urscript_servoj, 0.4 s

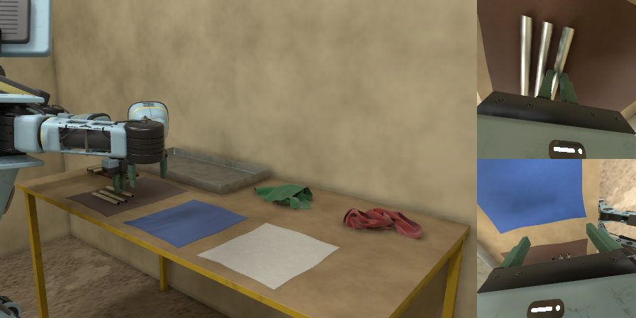R joints 111 61 -83 119 88 -93 -33, 438 -287 931, 0 0 -100, -100 -1 0, 110. L joints 104 4 -91 80 79 -86 -12, 486 -47 830, -1 0 -100, 100 2 -1, 16. Torso joints 406. Base. Camera -407 -1411 1366, 73 64 -26, 66 -75 1
servoj([1.9327, 1.0731, -1.4456, 2.0846, 1.5414, -1.6219, -0.5770]) # right
rq_move(0) # right
servoj([1.8209, 0.0709, -1.5940, 1.4023, 1.3744, -1.4949, -0.2135]) # left
rq_move(219) # left
set_torso([0.406])
set_base([0.000, 0.000, 0.0000])

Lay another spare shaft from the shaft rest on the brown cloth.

servoj([1.9347, 1.0735, -1.4442, 2.0849, 1.5430, -1.6234, -0.5769]) # right
servoj([1.8178, 0.0688, -1.6182, 1.3916, 1.3738, -1.4683, -0.2153]) # left
rq_move(237) # left
set_base([0.000, 0.000, -0.0001])
